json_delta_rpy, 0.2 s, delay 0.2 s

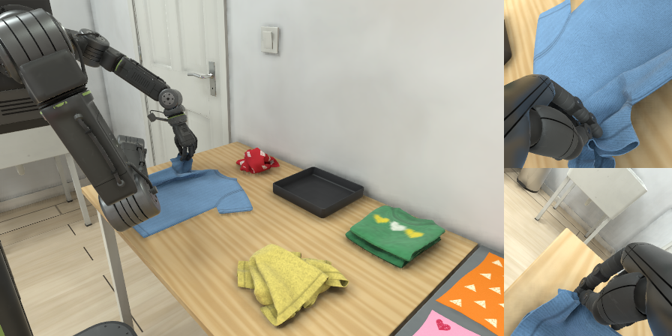R 259 128 801, -1 15 -99, -1 99 15, 0, tips 14 48 99, 19 51 107, 2 41 104, -11 39 102, -23 40 92. L 502 147 827, -1 27 -96, -10 96 27, 0, tips 12 -49 97, 18 -44 104, 1 -47 105, -10 -41 102, -23 -42 92. Base. Camera -44 -885 1311, 58 70 -42, 77 -64 -1

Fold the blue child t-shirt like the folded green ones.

{"right": {"position": {"x": -0.3, "y": -1.7, "z": -1.2}, "rotation": {"roll": 1.0, "pitch": 0.0, "yaw": 0.0}}, "left": {"position": {"x": 0.0, "y": -3.6, "z": -1.5}, "rotation": {"roll": 1.0, "pitch": 0.5, "yaw": -0.4}}}
